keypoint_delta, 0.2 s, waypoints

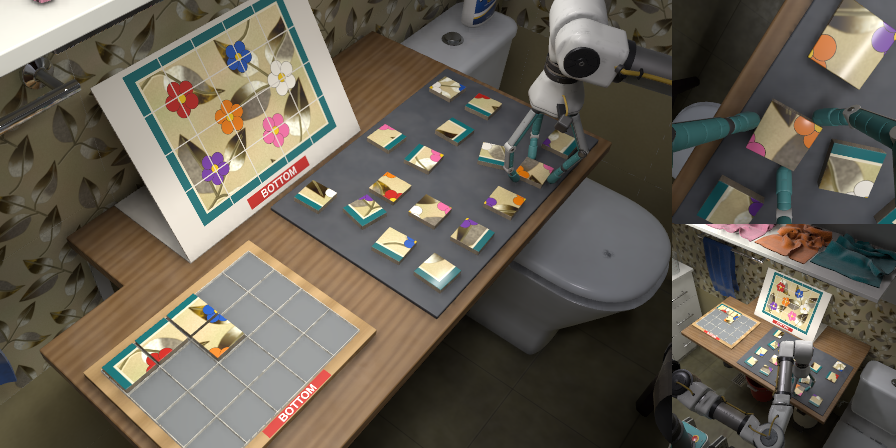R 351 840 890, 0 100 0, -81 0 58, 58, tips 0 -32 199, 32 18 200, -32 19 199. Base. Camera 859, 1 74 67, 100 -1 0

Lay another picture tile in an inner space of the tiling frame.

R500499500497499504504500498t500501500i496498499m504498500 B500500500
